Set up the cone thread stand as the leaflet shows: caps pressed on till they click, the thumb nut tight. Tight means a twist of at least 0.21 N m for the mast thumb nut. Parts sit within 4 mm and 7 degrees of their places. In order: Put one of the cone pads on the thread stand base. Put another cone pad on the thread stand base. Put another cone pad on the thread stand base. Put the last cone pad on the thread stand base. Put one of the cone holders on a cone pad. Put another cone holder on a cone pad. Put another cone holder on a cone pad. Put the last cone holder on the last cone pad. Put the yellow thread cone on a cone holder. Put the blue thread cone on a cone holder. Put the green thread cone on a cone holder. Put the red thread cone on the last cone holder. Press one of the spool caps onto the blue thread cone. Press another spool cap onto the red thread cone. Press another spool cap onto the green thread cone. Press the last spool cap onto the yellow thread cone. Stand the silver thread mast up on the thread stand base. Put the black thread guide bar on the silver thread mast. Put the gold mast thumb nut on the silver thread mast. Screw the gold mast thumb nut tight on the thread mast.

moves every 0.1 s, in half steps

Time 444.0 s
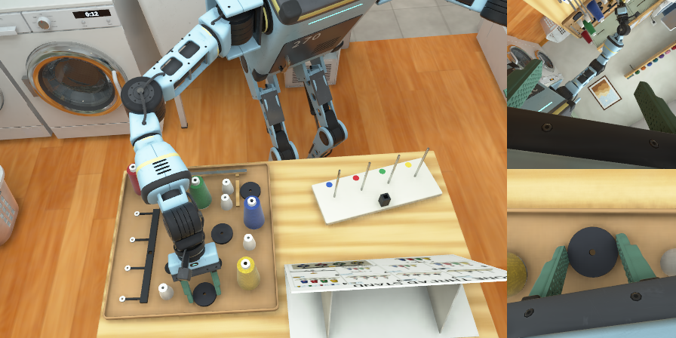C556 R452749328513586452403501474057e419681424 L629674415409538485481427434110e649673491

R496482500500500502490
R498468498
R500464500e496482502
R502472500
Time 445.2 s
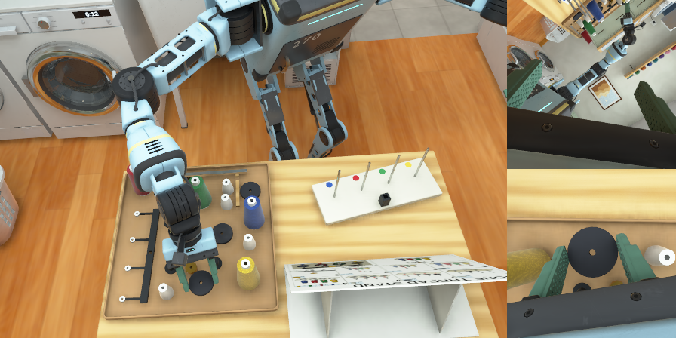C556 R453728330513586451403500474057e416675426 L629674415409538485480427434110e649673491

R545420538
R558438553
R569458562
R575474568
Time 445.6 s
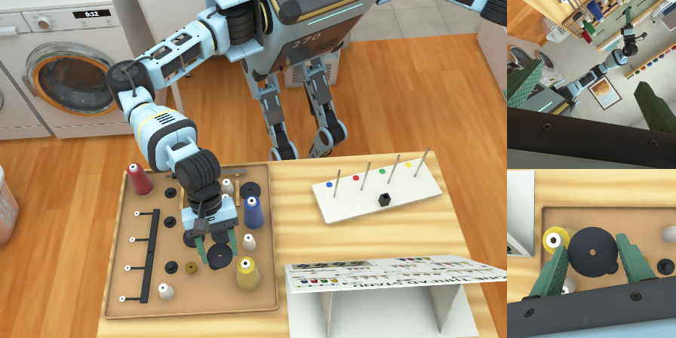C556 R466716341512586451403499474057e413672429 L629674415409538485480427434110e649673491

R577486568
R579490568e504492494
R579492570e509490491
R579490570e513490487
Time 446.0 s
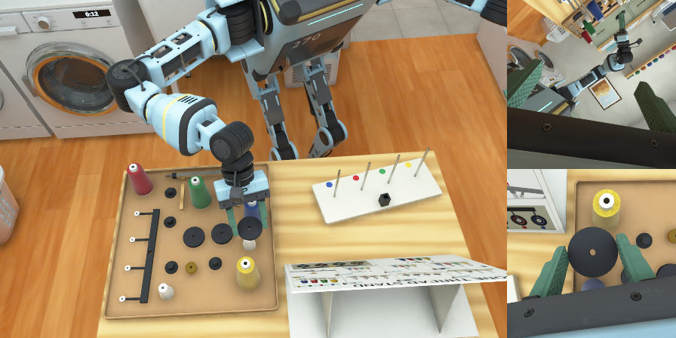C556 R483714356513586451403500474057e414671428 L629674415409538485480427434110e649674491

R579492570
R579492570
R577492570
R577490570
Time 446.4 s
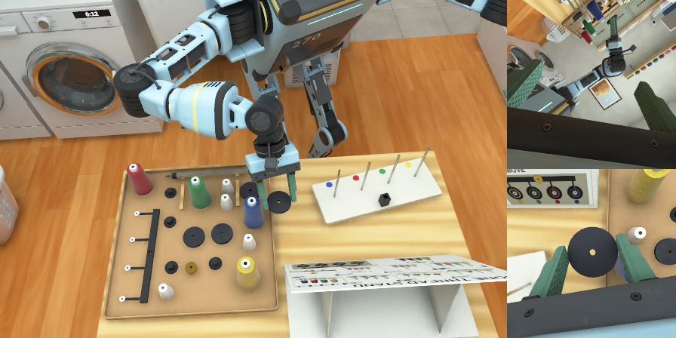C556 R500712372512587452403500474057e420670423 L629674415409538485480427434110e649673491

R577490570
R579490570e555484462
R577490568500500500500e563476463
R577490568
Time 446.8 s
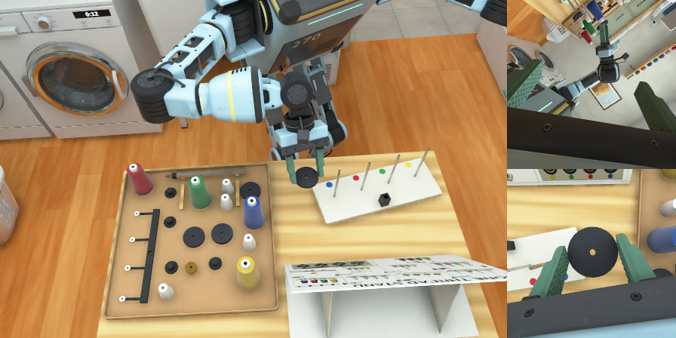C556 R517709387513587451403500474057e432666415 L629673415409538485480427434110e649673491

R577492568
R575494568500500500500
R564492557
R547494544e559482485
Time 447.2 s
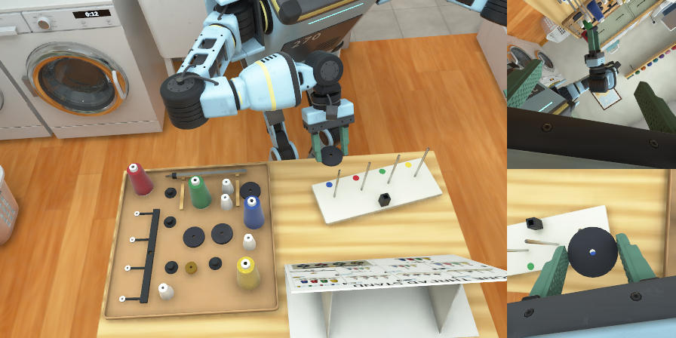C556 R532708400512587451403500475057e450664408 L629674415409538485480427434110e649673491

R524496522e531486492
R508498507
hold
hold
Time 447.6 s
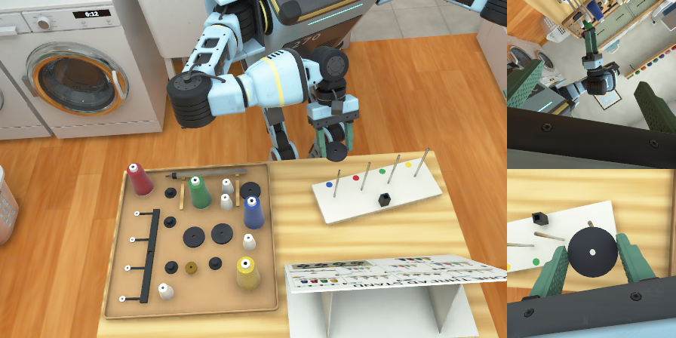C556 R534708402513587452403500474057e454662407 L629674415409538485480427434110e649674491

R506506474500500498500
R510512451
R508520450502500498500
R507524466
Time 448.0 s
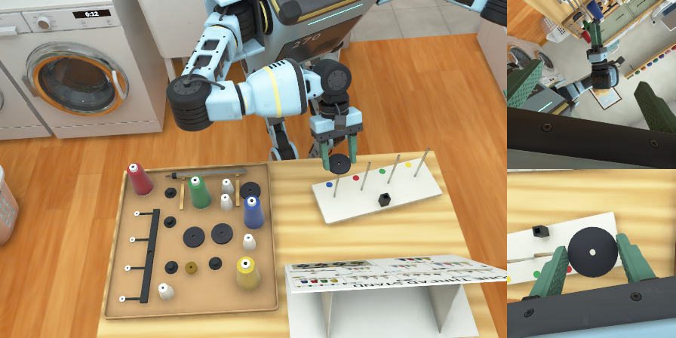C556 R536711394514587453403501475057e453664407 L629674415409538485480427434110e649674491

R503526482
R502526494
R500544500
R500568500500500498500e500530498
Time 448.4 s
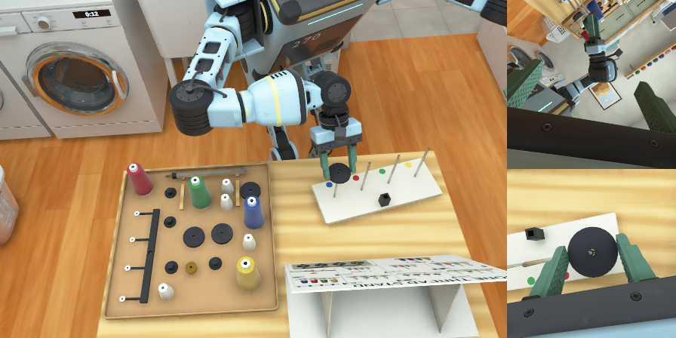C556 R537719392514587453403502474057e453668407 L629674415409538485480427434110e649674491

R500584500e500536498
R500594502e504544498
R500590502e506544500
R502580502500498500500e508538501
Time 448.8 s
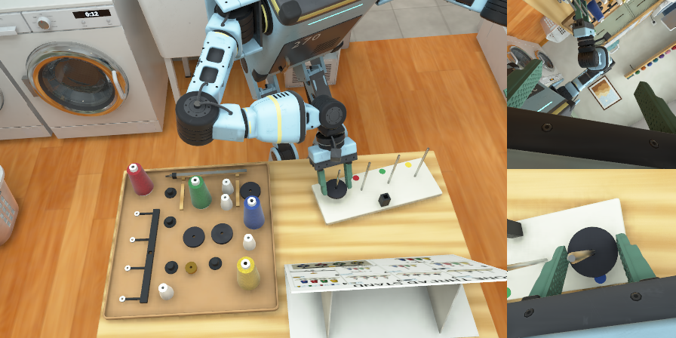C556 R537738392514587452403502475057e454677406 L629673415409538485480427435110e649674491

R502560502
R500540500
R500518500
hold
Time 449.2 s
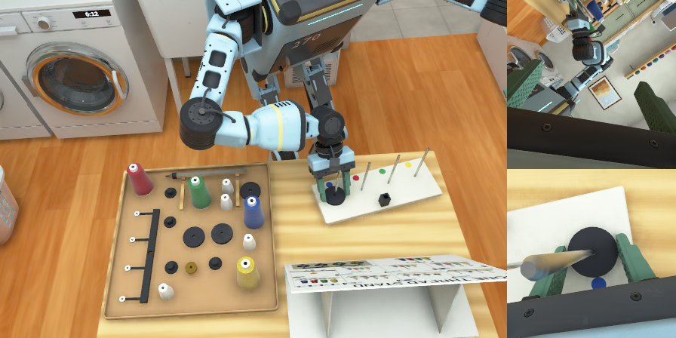C556 R537745392514587452403502474057e455682406 L629674415409538485480427434110e649674491

hold
R500502500500500500514
R500502500500500500511
hold
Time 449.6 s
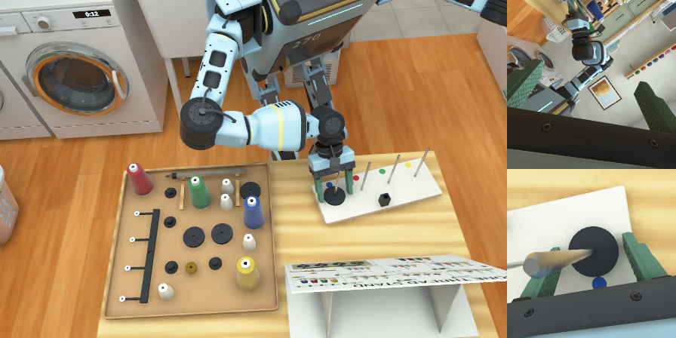C556 R537746392514587452403501474068e455682406 L629674415409538485480427434110e649674491

hold
R500496504
R494478520
R489452533500498500500
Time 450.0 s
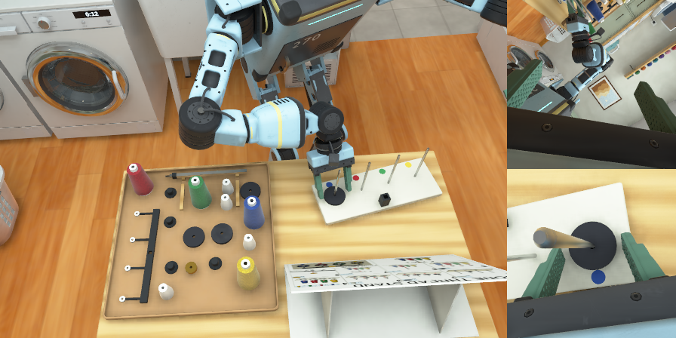C556 R536742395514587452404502474068e454681406 L629674415409538485480427434110e649674491

R488422529500490502500
R485406513498482502505e467448507
R459420491500476502500e428452522
R428446474500474502500e393472540
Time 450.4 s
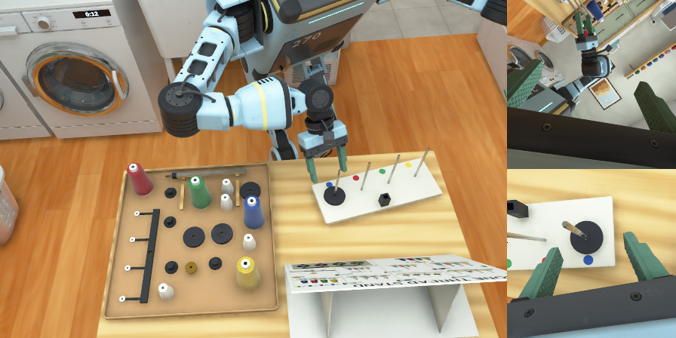C556 R529725396520587454408500460073e445672409 L629673415409538485481427435110e649673491

R406470467500474500497e373490558
R400482464502476500500
R401484462500478500500
R400488464500478500500
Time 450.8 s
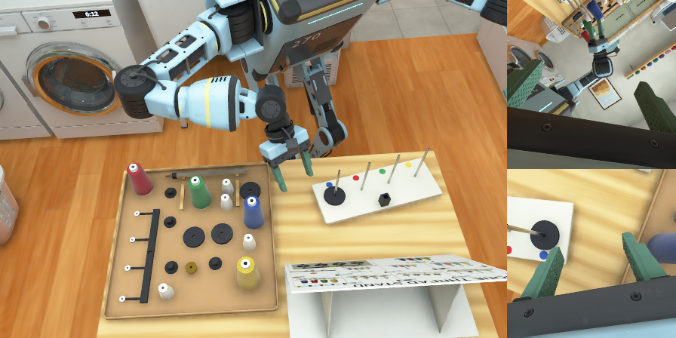C556 R510721390527586458416500446070e419671423 L629674415409538485480427434110e649673491

R399488464500476500500
R399486462500476500500
R399486462500476500500
R400486464500476502500
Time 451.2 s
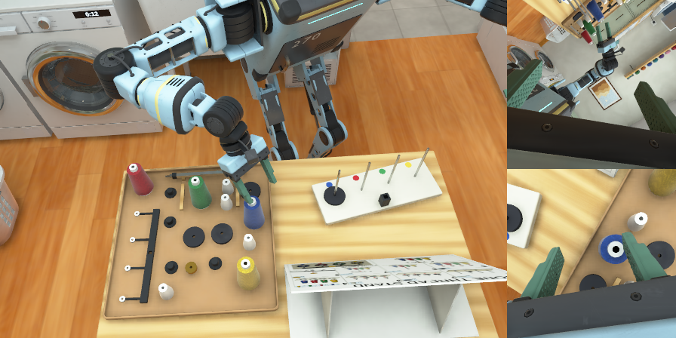C556 R485717381535586464428500430070e403673441 L629674415409538485481427434110e649673491

R399488464500476502500
R399488464502476500500e477508542
R399490462500476500500e484508531
R401494462500476502500e490506521
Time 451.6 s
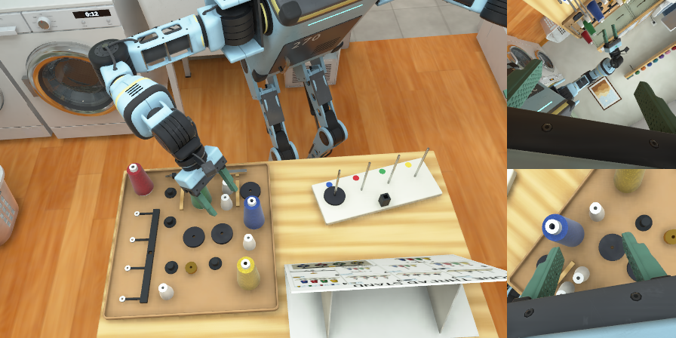C556 R463715373541586471442500419070e397674451 L629674415409538485480427434110e649674491

R402512466500472502500e495502510
R408536469500468500500e500502500
R430566476500468500500e505502488
R451586486500468502500
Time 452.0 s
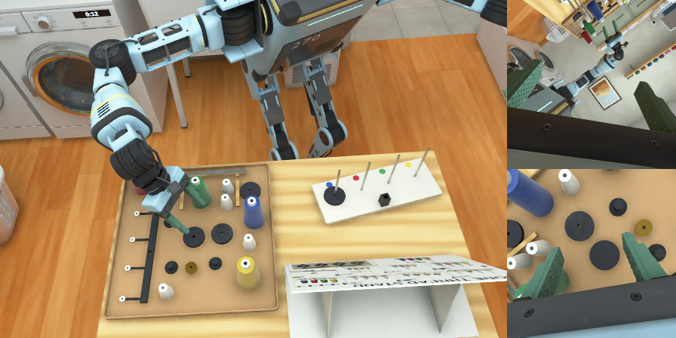C556 R445725367547586481462501408070e397675451 L629674415409538485480427434110e649674491

R474584494500474502500
R490568497500482502500
R496538502
R500512502498498500500
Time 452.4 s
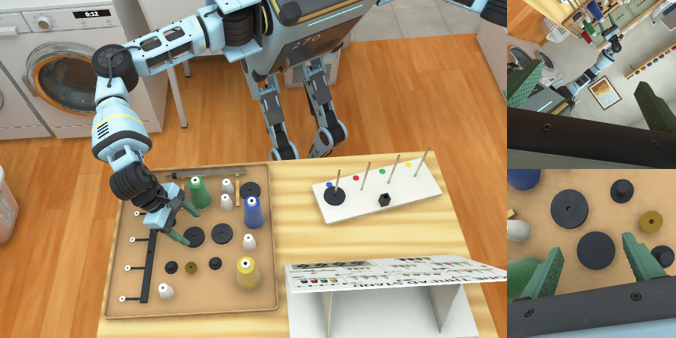C556 R443736367548587486472500404070e399675447 L629674415409538485480427434110e649674491

hold
R500500500
R500504498
R500526498
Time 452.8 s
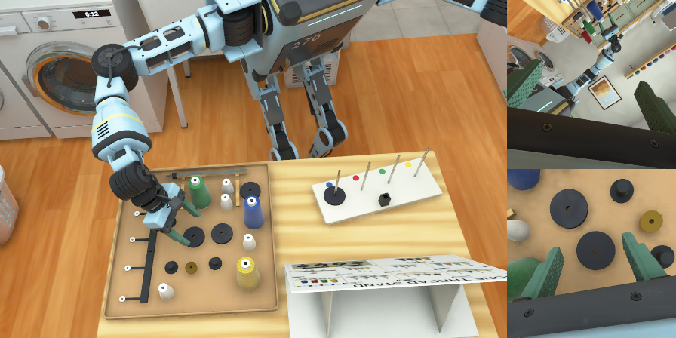C556 R443737366548586486472500404070e399675448 L629674415409538485480427434110e649674491

R500550498
R500556500
R500548500
R500528500
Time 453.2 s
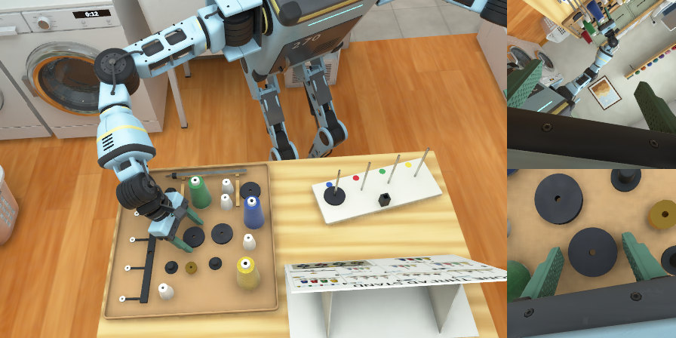C556 R443748366548587486472500404070e400676445 L629674415409538485480427434110e649674491

hold
R500504500
R500504500500500500460
R500504500500500500460
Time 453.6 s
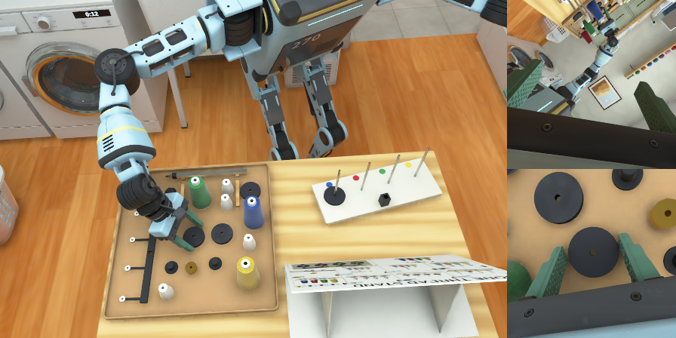C556 R443748366548586486472500404056e401677445 L629674415409538485480427434110e649674491

R498504500500500502460
R500504500500500502490
R500502498500500500490
R500488498500500500490
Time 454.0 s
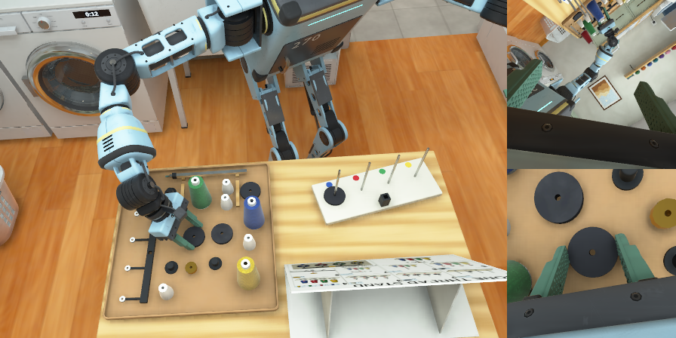C556 R443748366548586486472500404055e401677445 L629674415409538485480427434110e649674491

R500474498
R500466500
R500468500
R500480500
